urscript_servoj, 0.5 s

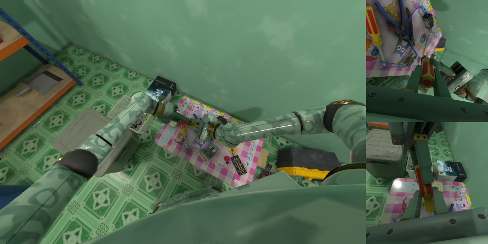R joints 63 54 -94 118 139 43 49, 509 -122 459, 64 51 -57, 75 -59 31, 25. L joints 68 7 -62 63 118 -80 32, 528 -93 470, -38 -75 -54, -15 -52 84, 25. Torso joints 18. Camera 298 -17 1013, 38 -11 -92, -29 -96 0
servoj([1.1003, 0.9353, -1.6409, 2.0610, 2.4344, 0.7421, 0.8519]) # right
rq_move(197) # right
servoj([1.1910, 0.1298, -1.0743, 1.1079, 2.0638, -1.3983, 0.5515]) # left
rq_move(196) # left
set_torso([0.018])

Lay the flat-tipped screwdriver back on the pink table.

servoj([1.1027, 0.9370, -1.6421, 2.0620, 2.4403, 0.7357, 0.8544]) # right
rq_move(253) # right
servoj([1.2012, 0.1639, -1.0656, 1.1425, 2.0842, -1.4186, 0.5683]) # left
rq_move(129) # left
